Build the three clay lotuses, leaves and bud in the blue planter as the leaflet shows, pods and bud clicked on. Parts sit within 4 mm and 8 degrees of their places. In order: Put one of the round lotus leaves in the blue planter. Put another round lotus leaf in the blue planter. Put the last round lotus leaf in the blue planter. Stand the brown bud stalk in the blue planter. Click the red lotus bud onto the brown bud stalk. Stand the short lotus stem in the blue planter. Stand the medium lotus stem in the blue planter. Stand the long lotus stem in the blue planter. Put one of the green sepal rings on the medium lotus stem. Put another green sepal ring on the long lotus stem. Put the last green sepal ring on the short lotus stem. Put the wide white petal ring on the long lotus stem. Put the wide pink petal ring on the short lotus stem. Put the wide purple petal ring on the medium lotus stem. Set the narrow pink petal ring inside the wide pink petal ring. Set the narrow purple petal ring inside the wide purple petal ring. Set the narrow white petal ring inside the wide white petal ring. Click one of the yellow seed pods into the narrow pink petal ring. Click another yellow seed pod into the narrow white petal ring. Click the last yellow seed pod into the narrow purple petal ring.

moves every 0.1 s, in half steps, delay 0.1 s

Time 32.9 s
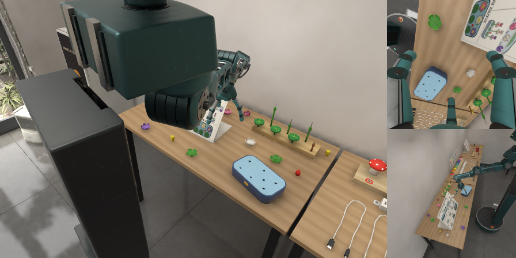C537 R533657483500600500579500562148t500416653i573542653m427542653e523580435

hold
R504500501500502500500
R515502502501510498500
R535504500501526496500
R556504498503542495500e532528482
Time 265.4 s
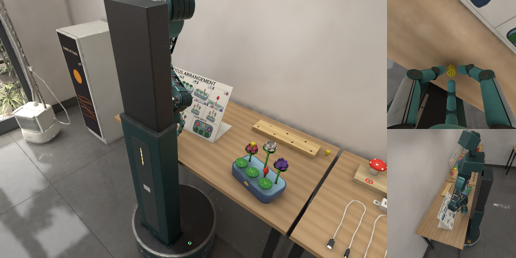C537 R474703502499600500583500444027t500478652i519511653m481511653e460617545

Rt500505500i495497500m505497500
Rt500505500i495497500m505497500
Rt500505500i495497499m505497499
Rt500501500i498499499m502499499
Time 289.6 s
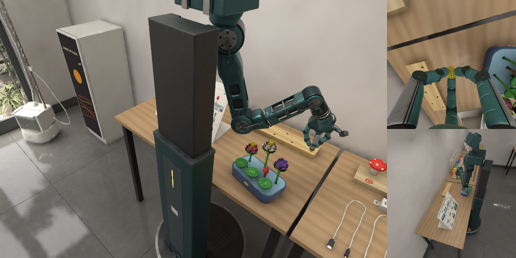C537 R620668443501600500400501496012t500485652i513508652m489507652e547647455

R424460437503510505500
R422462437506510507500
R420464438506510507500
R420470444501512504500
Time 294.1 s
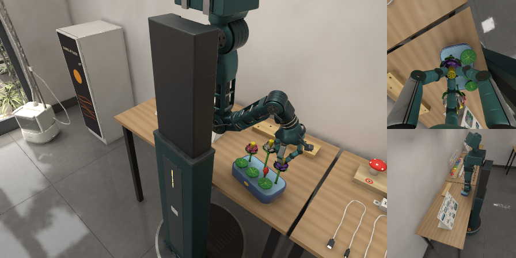C537 R584665421500600496401501514017t500483652i515509652m487508652e529649460

R502484500t500486500i512507500m488507500
R504472499t500483500i515509500m484509500
R509464496502500501500t500482501i516509501m483510501
R526464487507498504500t500486501i513508501m486508501
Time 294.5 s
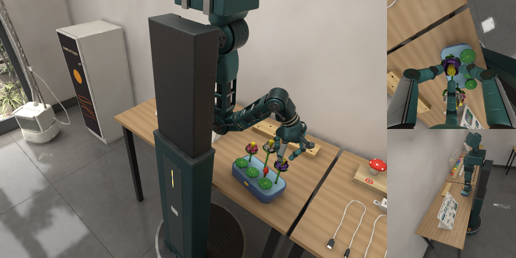C537 R585661421500600496401501514045t500467652i527516652m474515652e533649456

R546468478511494503500m491505500
R567466473506494499500
R581458469500494494500
R589452469499490494500
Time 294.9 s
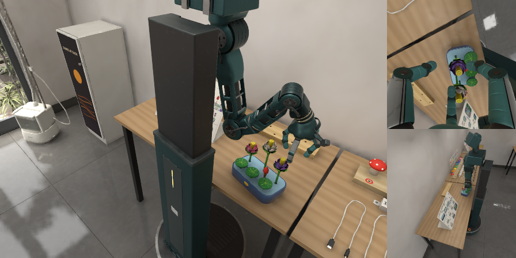C537 R596653416500600501401500511069t500457653i537521653m463521652e548645443

R591448469497488497500
R589448469498488499500
R581452471500488498500
R566462477500488500500
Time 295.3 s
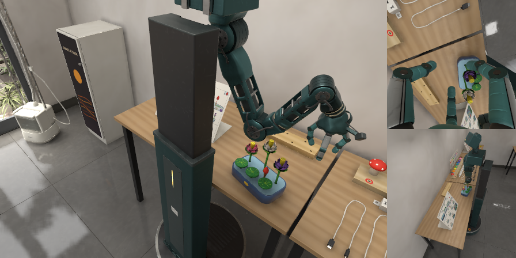C537 R615642410501600500400501502069t500457653i537522653m463521652e566635433

R551474481500488502500
R532490490
R517502496498496500500
hold
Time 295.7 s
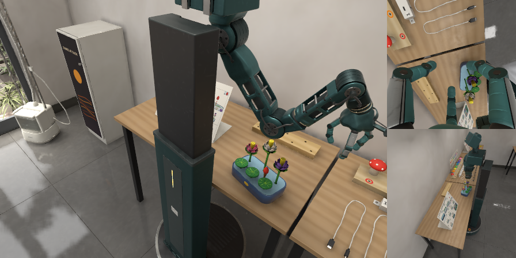C537 R625638406499600501400499495069t500457653i537522653m463521652e572630430

hold
hold
hold
hold
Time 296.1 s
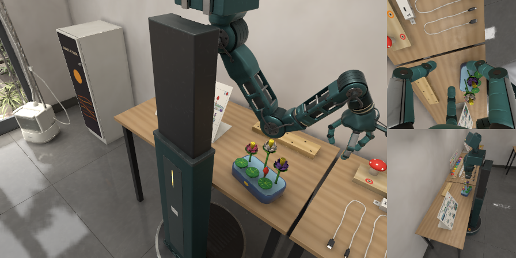C537 R625638406499600500400499495069t500457653i537522653m463521652e572630430

R500500500
hold
hold
hold
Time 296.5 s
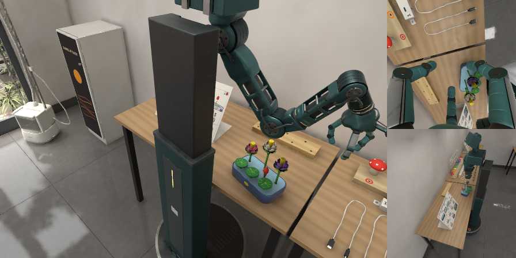C537 R625638406500600500400500495069t500457653i537522653m463521652e572630430

hold
hold
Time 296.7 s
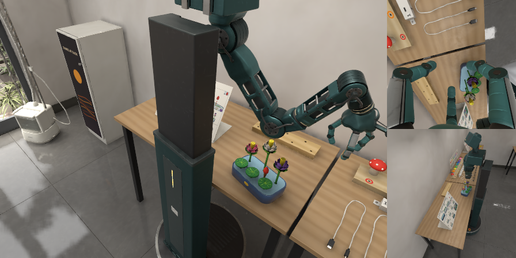C537 R625638406500600500400500495069t500457653i537522653m463521652e572630430

R500500500
done
